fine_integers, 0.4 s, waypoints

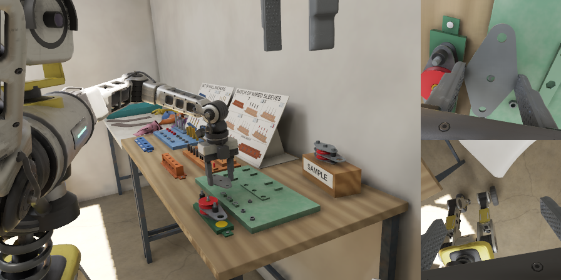R 398 -243 1310, 0 0 -100, 0 -100 0, 110. L 410 323 922, 0 1 -100, 97 23 0, 58. Base. Camera 246 -583 1308, 15 95 -27, 98 -18 -9
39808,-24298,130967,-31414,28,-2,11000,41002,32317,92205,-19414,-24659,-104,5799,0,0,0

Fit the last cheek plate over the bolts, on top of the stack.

39817,-24302,130972,-31414,27,-15,11000,36137,26279,92196,-19405,-24651,-23,4800,1,-3,1
